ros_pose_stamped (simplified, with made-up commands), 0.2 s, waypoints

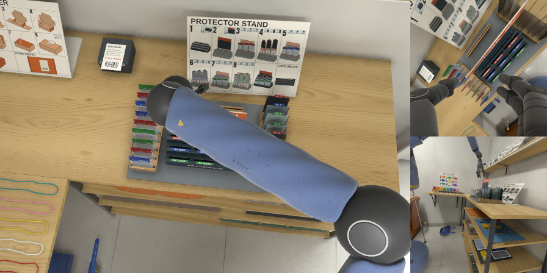R 920 -41 1179, 26 0 -97, -89 -39 -24, 82, tips 0 -53 177, 15 51 178, -15 51 178. Base. Camera 447 -66 2200, 36 -3 -93, -10 -100 0
pose: {position: {x: 0.9197, y: -0.0411, z: 1.1793}, orientation: {x: -0.826, y: 0.548, z: -0.110, w: 0.072}}
gripper: {position: 0.0815}
thumb: {thumb_x: 0.0000, thumb_y: -0.0529, thumb_z: 0.1767}
index: {index_x: 0.0152, index_y: 0.0512, index_z: 0.1779}
middle: {middle_x: -0.0152, middle_y: 0.0511, middle_z: 0.1779}
base: {forward: 0.0000, left: 0.0000, turn_left: 0.000}

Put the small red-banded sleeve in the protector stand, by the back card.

pose: {position: {x: 0.9041, y: 0.0255, z: 1.1322}, orientation: {x: -0.881, y: 0.383, z: -0.278, w: 0.010}}
gripper: {position: 0.0816}
thumb: {thumb_x: 0.0000, thumb_y: -0.0527, thumb_z: 0.1766}
index: {index_x: 0.0152, index_y: 0.0516, index_z: 0.1779}
middle: {middle_x: -0.0152, middle_y: 0.0515, middle_z: 0.1780}
base: {forward: -0.0004, left: 0.0000, turn_left: 0.000}
